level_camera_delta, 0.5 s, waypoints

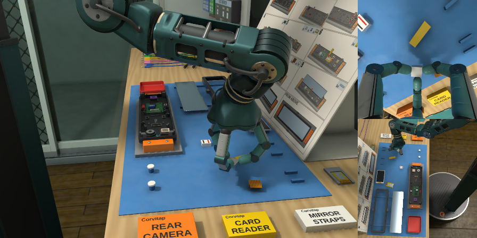R 99 341 530, 1 100 0, 49 0 -87, 23, tips 0 -22 137, 18 10 137, -14 8 135. Base. Camera 370, -1 41 91, 100 2 0

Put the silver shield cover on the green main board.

R484473529489464459485t500505497i494496496m503498498 B500500500
